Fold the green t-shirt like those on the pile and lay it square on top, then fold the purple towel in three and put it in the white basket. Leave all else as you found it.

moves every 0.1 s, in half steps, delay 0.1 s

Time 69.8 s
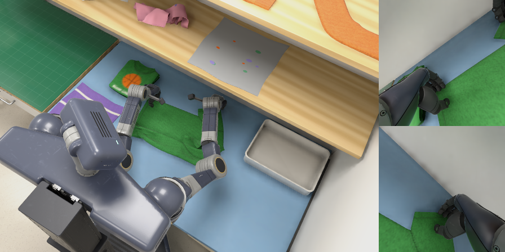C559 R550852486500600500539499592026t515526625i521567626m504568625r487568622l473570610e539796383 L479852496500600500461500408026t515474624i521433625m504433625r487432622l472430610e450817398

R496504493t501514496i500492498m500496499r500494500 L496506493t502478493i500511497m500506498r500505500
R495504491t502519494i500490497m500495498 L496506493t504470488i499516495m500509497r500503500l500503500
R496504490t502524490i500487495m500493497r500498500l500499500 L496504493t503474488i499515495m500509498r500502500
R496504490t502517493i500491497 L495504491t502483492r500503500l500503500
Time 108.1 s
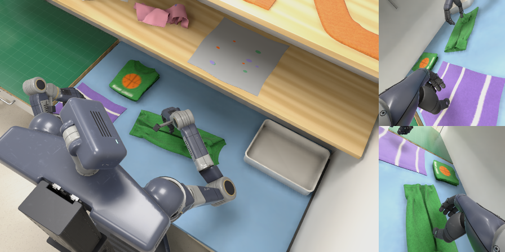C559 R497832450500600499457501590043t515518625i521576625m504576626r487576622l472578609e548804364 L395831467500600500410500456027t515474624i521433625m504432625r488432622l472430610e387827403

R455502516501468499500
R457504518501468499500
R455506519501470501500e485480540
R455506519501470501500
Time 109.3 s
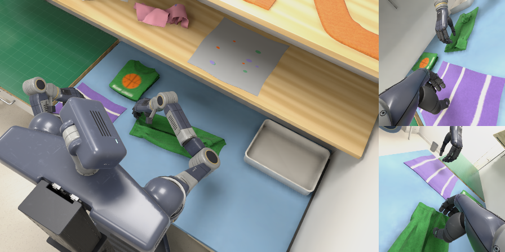C559 R468840463500600500409500542043t515518625i521576625m504576626r487576622l472578609e532796389 L395831467500600500410500456027t515474624i521433625m504432625r488432622l472430610e387827403

R491524502
R494524500500498500500
R497524497
R497522497501498499500
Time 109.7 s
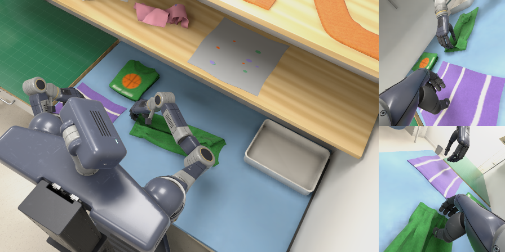C559 R466846464500600500407500537043t515518625i521576625m504576626r487576622l472578609e528797390 L395831467500600500410500456027t515474624i521433625m504432625r488432622l472430610e387827403

R499520499
R499516499
R500508497
hold
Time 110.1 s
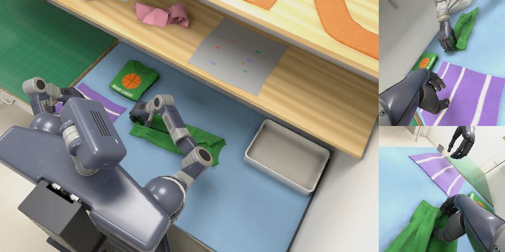C559 R465850464501600500407500536043t515518625i521576625m504576626r487576622l472578609e527798390 L395831467500600500410500456027t515474624i521433625m504432625r488432622l472430610e387827403

hold
hold
R501500499
hold
R500500497
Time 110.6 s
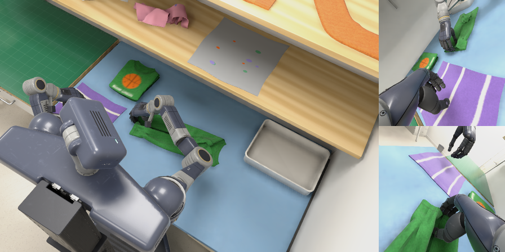C559 R465851464501600500407501536043t515518625i521576625m504576626r487576622l472578609e527798390 L395831467500600500410500456027t515474624i521433625m504432625r488432622l472430610e387827403

R500502497
hold
R500500497
R500500497
R500502497
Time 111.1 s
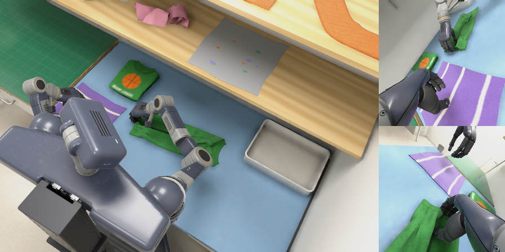C559 R465851464501600500407500536043t515518625i521576625m504576626r487576622l472578609e527799390 L395831467500600500410500456027t515474624i521433625m504432625r488432622l472430610e387827403

hold
R500502497
hold
hold
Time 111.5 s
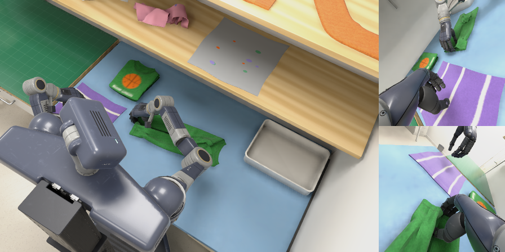C559 R465852464501600500407500536043t515518625i521576625m504576625r487576622l472578609e526799390 L395831467500600500410500456027t515474624i521433625m504432625r488432622l472430610e387827403

R500502497
hold
Rt500501500
Rm500501500
hold
R503502497t500505499i500499500m500499500r500494500l500494500
R504502496t501511498i500495499m500497499
R506502495t501521496i500490499m500494499
R506502495t503530491i500484497m500491498r500498500
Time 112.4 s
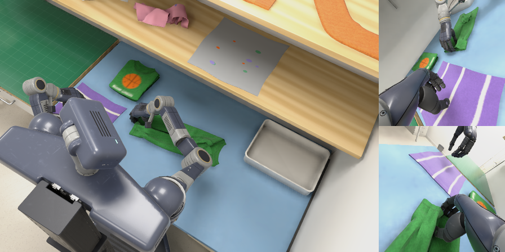C559 R465852464500600500407500536037t515522624i521574625m504574625r487572622l472573609e527799389 L395831467500600500410500456027t515474624i521433625m504432625r488432622l472430610e387827403

R507502496500500500500t503530488i499483496m500490498r500497500l501497500
R507502496t502517493m500491499r500495500l501495500
R506500495t500505499r500494500l500493500
R506502495t500500501i500494499r500494500l500494500
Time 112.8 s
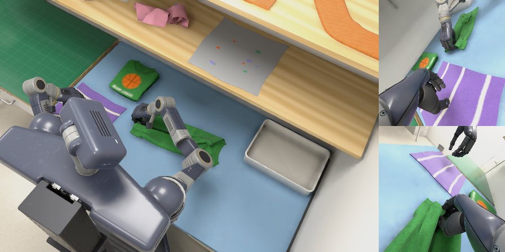C559 R466853464500600500407500536000t517549617i520562623m504563623r487567622l473569609e527799389 L395831467500600500410500456027t515474624i521433625m504432625r488432622l472430610e387827403

R504502496t500500501i500493499m500498500r500495500l500495500
R504502496t500497502i500494499r500496500
R506504495t500502500i500492498m500497500r500497500l500497500
R506504495
